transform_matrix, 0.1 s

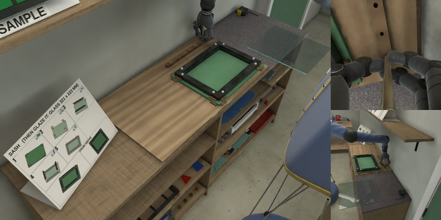R 842 -636 49, 7 -11 -99, 90 -42 11, 0, tips 0 -10 160, 15 12 163, -15 0 158. Base. Camera 164 824 1124, 37 -58 -73, -84 -54 0
matrix: 0.426 0.902 0.066 0.842 0.902 -0.418 -0.106 -0.636 -0.068 0.105 -0.992 0.049; gripper: 0.000; thumb: 0.000 -0.010 0.160; index: 0.015 0.012 0.163; middle: -0.015 0.000 0.158
base: 0.000 0.000 0.000

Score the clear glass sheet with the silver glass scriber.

matrix: 0.426 0.902 0.067 0.841 0.902 -0.418 -0.107 -0.637 -0.068 0.106 -0.992 0.045; thumb: 0.000 0.000 0.153; index: 0.015 -0.001 0.155; middle: -0.015 -0.004 0.156
